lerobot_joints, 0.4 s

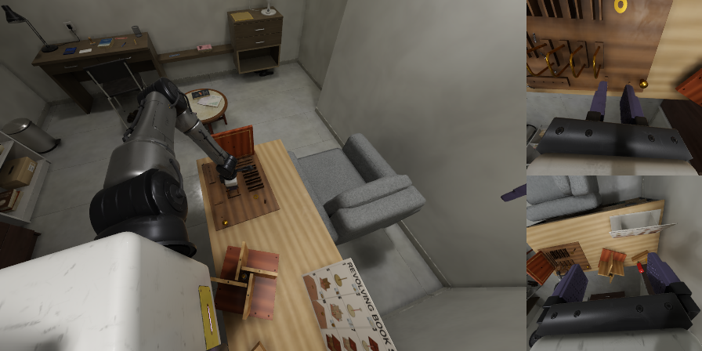R joints 109 2 -96 51 -72 98 -131, 627 5 741, 0 0 -100, 0 -100 0, 94. L joints 12 85 -80 101 55 -28 30, 184 542 206, 0 0 -100, -12 -99 0, 24. Torso joints 679. Base. Head 71 58. Camera 182 65 1014, 17 50 -85, 95 -33 0
{"right_j1.pos": 109.4, "right_j2.pos": 2.5, "right_j3.pos": -96.0, "right_j4.pos": 51.5, "right_j5.pos": -71.6, "right_j6.pos": 98.1, "right_j7.pos": -130.7, "right_grip.pos": 100, "left_j1.pos": 12.3, "left_j2.pos": 84.8, "left_j3.pos": -79.7, "left_j4.pos": 101.4, "left_j5.pos": 54.9, "left_j6.pos": -27.8, "left_j7.pos": 30.4, "left_grip.pos": 25, "t1.pos": 678.6, "forward.pos": 0.0, "left.pos": 0.0, "turn_left.pos": 0.0, "pan.pos": 71.0, "tilt.pos": 57.8}

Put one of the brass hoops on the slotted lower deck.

{"right_j1.pos": 109.4, "right_j2.pos": 2.4, "right_j3.pos": -96.0, "right_j4.pos": 51.4, "right_j5.pos": -71.6, "right_j6.pos": 98.1, "right_j7.pos": -130.7, "right_grip.pos": 100, "left_j1.pos": 10.1, "left_j2.pos": 78.7, "left_j3.pos": -81.8, "left_j4.pos": 86.4, "left_j5.pos": 65.6, "left_j6.pos": -20.1, "left_j7.pos": 24.2, "left_grip.pos": 25, "t1.pos": 678.6, "forward.pos": 0.1, "left.pos": 0.0, "turn_left.pos": 0.0, "pan.pos": 71.0, "tilt.pos": 57.8}
